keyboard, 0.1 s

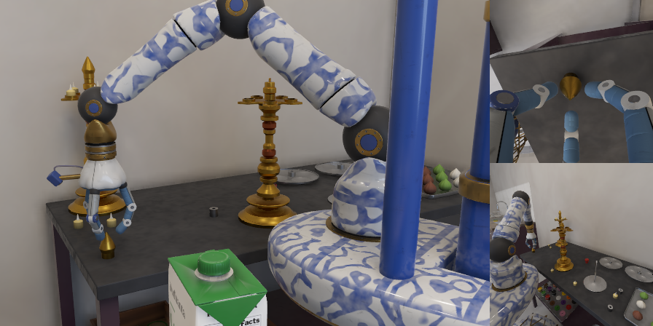R -283 381 993, 0 100 -1, 16 1 99, 37, tips 0 -27 147, 23 13 147, -23 14 147. Base. Camera 443, 0 24 97, 100 0 0

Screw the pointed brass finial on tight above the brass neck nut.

> f12
